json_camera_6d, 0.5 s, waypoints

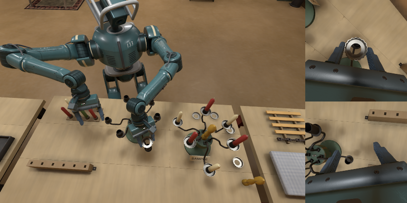R -287 88 665, 10 85 52, -97 21 -15, 85. L -28 191 673, 18 82 54, -89 38 -27, 55. Base. Camera 846, 1 -56 -83
{"right": {"position": [-0.287, 0.088, 0.665], "rotation": [0.239, 0.492, -0.837, -0.966, 0.209, -0.153], "gripper": 0.085}, "left": {"position": [-0.028, 0.191, 0.673], "rotation": [0.423, 0.434, -0.796, -0.887, 0.377, -0.266], "gripper": 0.055}, "base": [0.000, 0.000, 0.000]}

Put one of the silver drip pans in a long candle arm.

{"right": {"position": [-0.286, 0.087, 0.665], "rotation": [0.239, 0.491, -0.837, -0.966, 0.210, -0.153], "gripper": 0.086}, "left": {"position": [-0.022, 0.212, 0.679], "rotation": [0.429, 0.428, -0.795, -0.884, 0.381, -0.272], "gripper": 0.049}, "base": [0.000, 0.000, 0.000]}
